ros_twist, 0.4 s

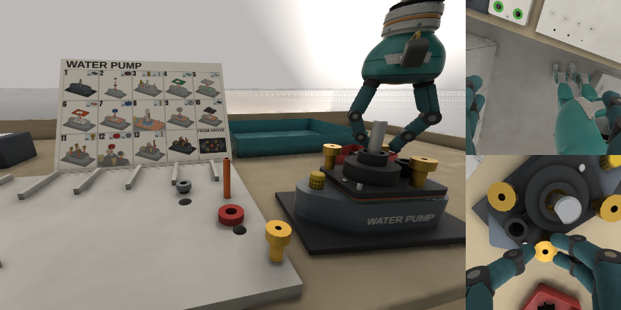R 343 -398 111, -1 0 -100, 82 57 -1, 17, tips 0 -17 145, 12 16 146, -12 17 146. L 343 276 398, 0 0 -100, 0 -100 0, 126, tips 0 75 145, 12 -74 147, -12 -74 147. Base. Head -29 18. Camera 190 -44 189, 83 -45 -31, -48 -88 0

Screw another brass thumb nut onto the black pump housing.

right_twist: {linear: {x: 0.000, y: 0.003, z: 0.000}, angular: {x: -0.02, y: 0.00, z: -1.78}}
right_gripper: {position: 0.002}
right_thumb: {thumb_x: 0.000, thumb_y: 0.006, thumb_z: -0.003}
right_index: {index_x: 0.000, index_y: -0.004, index_z: -0.004}
right_middle: {middle_x: 0.000, middle_y: -0.006, middle_z: -0.003}
left_twist: {linear: {x: 0.000, y: 0.000, z: 0.000}, angular: {x: 0.00, y: 0.00, z: 0.00}}
left_gripper: {position: 0.126}
left_thumb: {thumb_x: 0.000, thumb_y: 0.000, thumb_z: 0.000}
left_index: {index_x: 0.000, index_y: 0.000, index_z: 0.000}
left_middle: {middle_x: 0.000, middle_y: 0.000, middle_z: 0.000}
cmd_vel: {linear: {x: 0.000, y: 0.000}, angular: {z: 0.000}}
head: {pan: 0.00, tilt: 0.00}
